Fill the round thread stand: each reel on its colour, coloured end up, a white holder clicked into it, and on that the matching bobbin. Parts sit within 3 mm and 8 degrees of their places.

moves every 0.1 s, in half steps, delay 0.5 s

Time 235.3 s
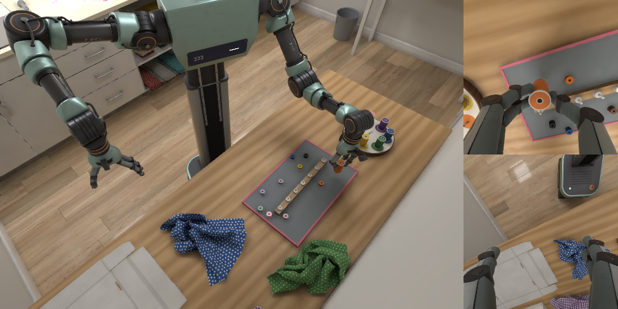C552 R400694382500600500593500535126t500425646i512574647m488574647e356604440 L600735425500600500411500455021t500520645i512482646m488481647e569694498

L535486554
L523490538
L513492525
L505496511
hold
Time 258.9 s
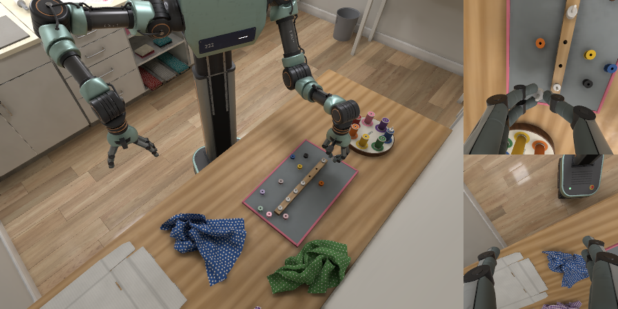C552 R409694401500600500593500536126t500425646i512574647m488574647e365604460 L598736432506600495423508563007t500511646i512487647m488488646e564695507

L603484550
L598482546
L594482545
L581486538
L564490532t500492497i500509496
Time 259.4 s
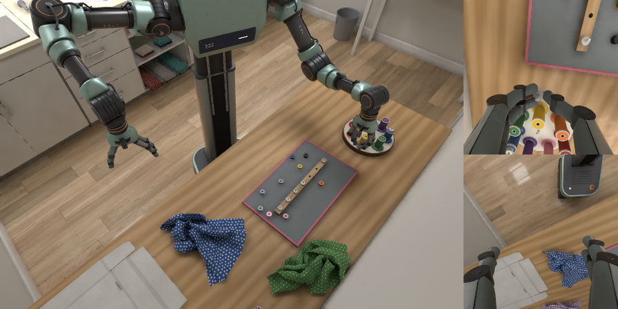C552 R409694401500600500593500535126t500425646i512574647m488574647e365604460 L627732445506600495423508563007t500511646i512487647m488488646e585689516

L543492521
L526492515500500498500
L511496507t500494498i500507498m500503499
hold
hold
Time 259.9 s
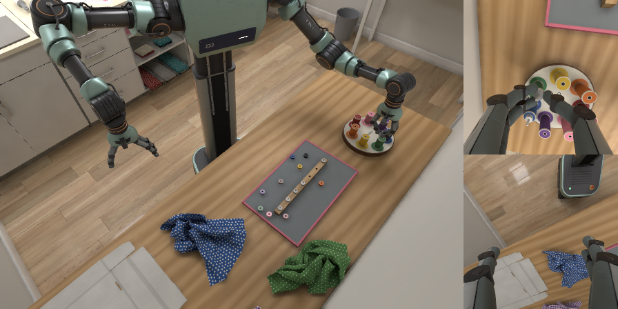C552 R409694401500600500593500535126t500425646i512574647m488574647e365604460 L647729454506600495423508563007t500511646i512487647m488488646e597681522

L498498502i500507497
L498500502
L499510504498500502500
L499524504496500502500
L499532504
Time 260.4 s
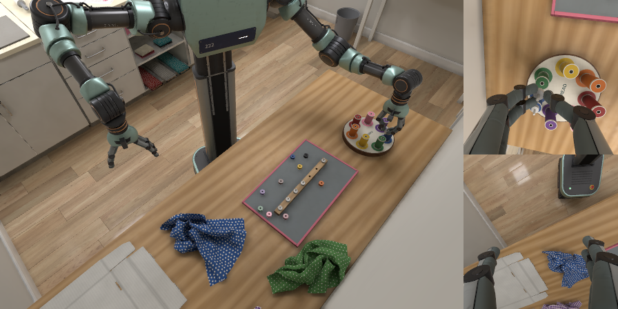C552 R409694401500600500593500535126t500425646i512574647m488574647e365604460 L650728456506600495423508563007t500512646i512488647m488488646e599679522

L498530502
L498524502
L498518502
L498510502
hold
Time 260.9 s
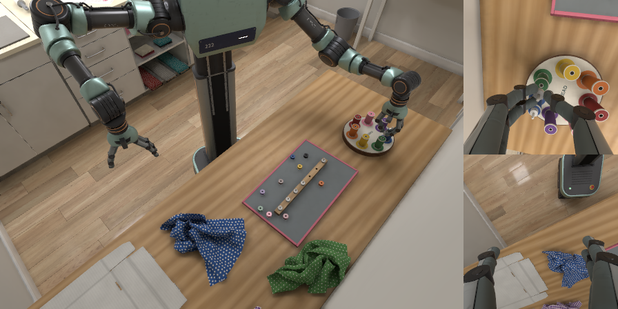C552 R409694401500600500593500536126t500425646i512574647m488574647e365604460 L650733456505600493423508563007t500512646i512488646m488488646e598680523

Lt500493497i500507497
Lt500492497i500508497m500504499
L500504502t500488495i500511496m500507498
L500510502t500480490i500517493m500513495
L500520502t500473484i500523489m500519491
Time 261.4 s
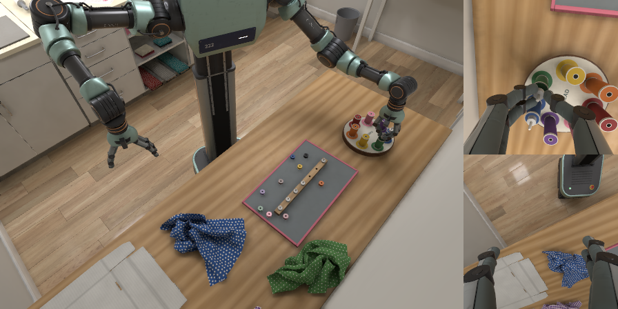C552 R409694401500600500593500535126t500425646i512574647m488574647e365604460 L650736456506600493423509563007t500512646i512488646m488488646e597681523

L500524502i500523488m500519491
L500522502500500502500t500480490i500518492m500515494
L500520502t500493498i500506498m500505499
L500516502t500502500i500499500m500499500
L500510502t500503501i500498500m500498500
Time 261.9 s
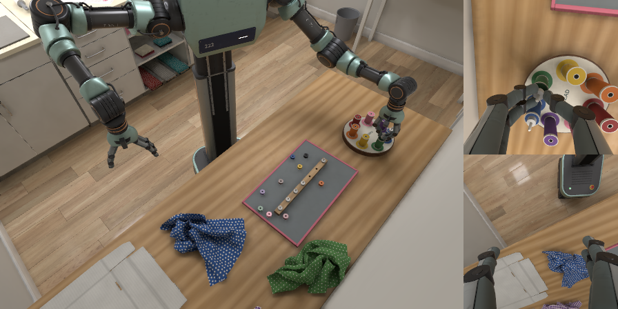C552 R409694401500600500593500535126t500425646i512574647m488574647e365604460 L650738456506600493423509563005t500511645i512488646m488489646e597681522

L500502502502500502500t500504501i500497500m500497500
L502494502507500507500t500505501i500496500m500496500
L502488500513500510500t500504500m500496500
L500482500t500503500
L496486502t500496500i500503500m500504500
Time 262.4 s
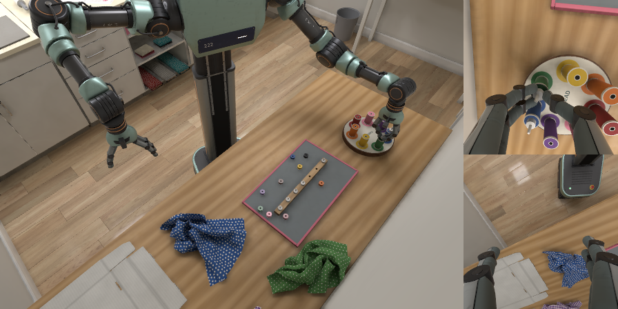C552 R409695401500600500593500536126t500425646i512574647m488574647e365603459 L650738456505600493423508563008t500512645i512486646m488487646e597681522

L499490504m500504500
Lt500495500i500504500m500504500
Li500504500m500504500
L500502502i500504500
L498508502t500494498i500503499m500503499
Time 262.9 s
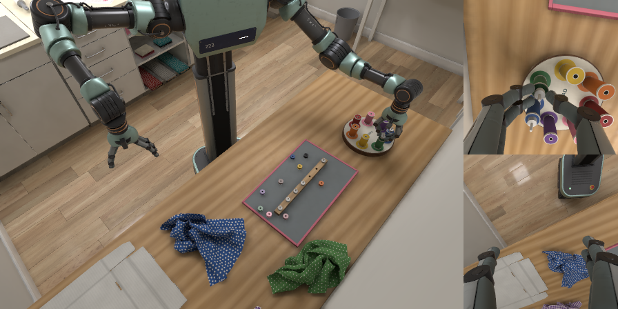C552 R409695401500600500593500535126t500425646i512574647m488574647e365604460 L650736456500600500423500563016t500516646i512483646m488483646e597678516

L498514502t500492497i500504498m500504498
L498518502t500494498i500502499m500502499
L500522502
hold
Lt500497499i500502500
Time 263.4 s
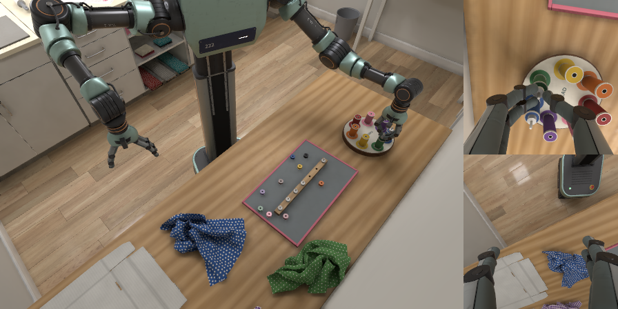C552 R409694401500600500593500536126t500425646i512574647m488574647e365604460 L650736456501600500422501563004t500510645i512489646m488489646e597678516

L500502502t500499500i500501500m500501500
L500492502t500501500i500499500m500499500
L500484502t500502500i500498500m500498500
L498472502t500503500i500496500m500496500
L490458501t500507500i500494500m500494500
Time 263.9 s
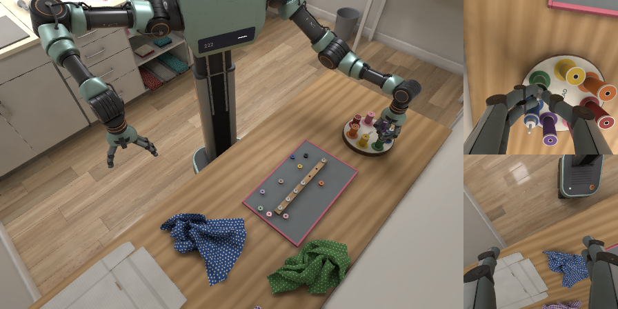C552 R408694401500600500593500536126t500425646i512574647m488574647e365604460 L650738456501600500422501563004t500510645i512488646m488489646e597678516

L479454494i500497500m500497500
L457470481t500507500i500496500m500496500
L434494468i500498501m500497501
L414510458500500498500i500498501
L404514453
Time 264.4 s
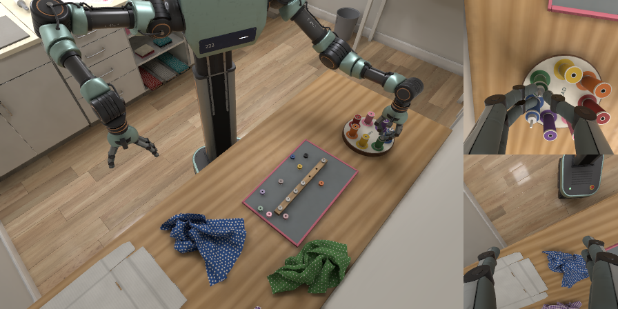C552 R409694401500600500593500535126t500425646i512574647m488574647e365604460 L650733456500600500422501563011t500513645i512485646m488486646e598678517

L399514452498500498500m500499500
L397516450
L399516452498500498500
L399516452498500498500
L399516452498500498500
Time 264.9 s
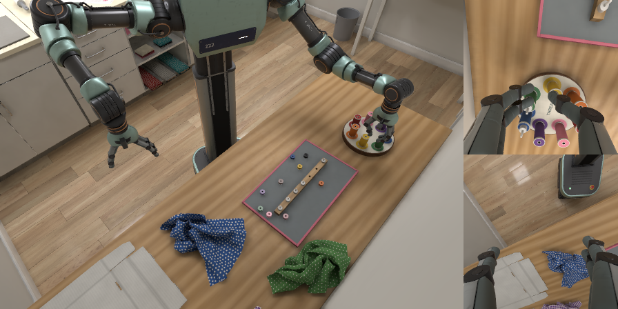C552 R409694401500600500593500535126t500425646i512574647m488574647e365604460 L630731446502600499422502563022t500520645i512481647m488482647e590684514

L399516450498500498500
L399516450498500498500
L399516452498500498500
L399514452498500498500
L401516452498500498500
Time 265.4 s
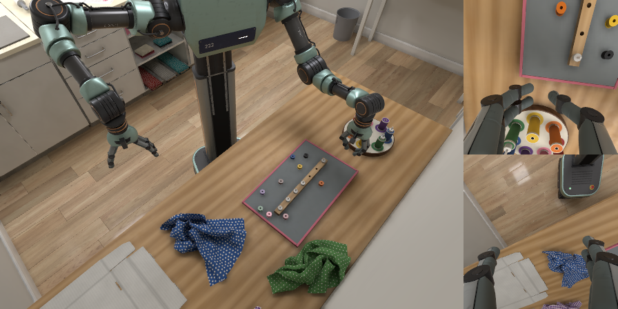C552 R409694401500600500593500536126t500425646i512574647m488574647e365604460 L607735434503600498422504563022t500520645i512481647m488481647e572692506

L403516451498500498500
L410514457
L425510465498500498500
L438508471
L460506483
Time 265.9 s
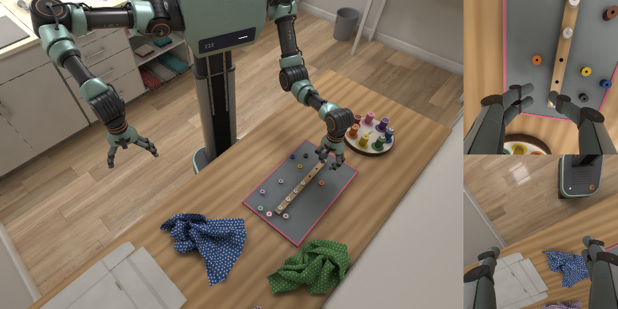C552 R409694401500600500593500535126t500425646i512574647m488574647e365604460 L581740420505600496422506563022t500520645i512481647m488481647e552693497

L477504491
L492500497
L496498500
hold
hold
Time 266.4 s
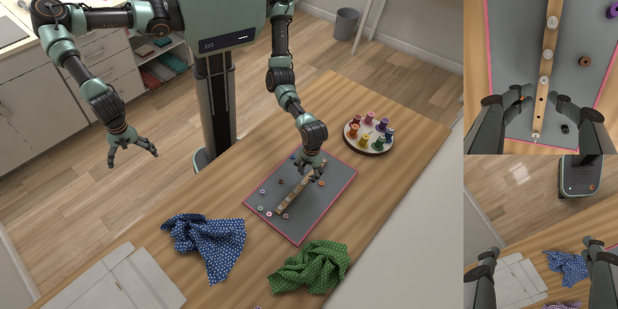C552 R409695401500600500593500535126t500425646i512574647m488574647e365604460 L562743411507600495423508563022t500520645i512481647m488481647e540689491

L502512504
L502526504
L502536504
L500536502t500497500i500505500m500504500
L500526502t500496500m500505500
L500516502t500496500i500506500m500505500
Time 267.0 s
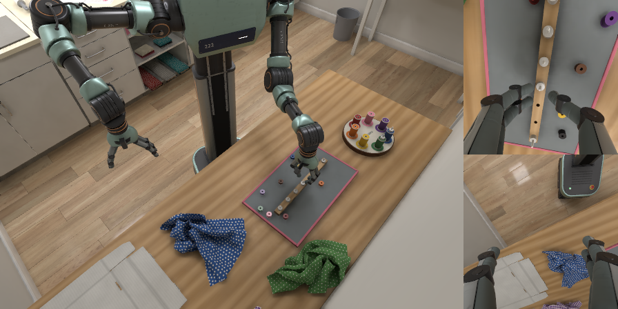C552 R409694401500600500593500536126t500425646i512574647m488574647e365604460 L561744410506600495423508563022t500520645i512481647m488481647e539689491

Lt500496500i500506500m500505500
Lt500496500i500505500m500505500
L500502504t500496500i500506500m500505500
Lt500501500i500506499m500501499
Lt500498499i500503499m500502499
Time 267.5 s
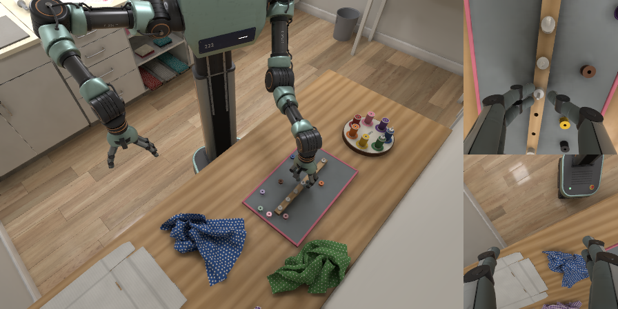C552 R409694401500600500593500535126t500425646i512574647m488574647e365604460 L561752410506600495423508563015t500517645i512485647m488485647e540689491

Lt500493497i500506497m500506497
Lt500487495i500508496m500509497
L501500506
L500496504t500490496
L500494504t500492497i500506498
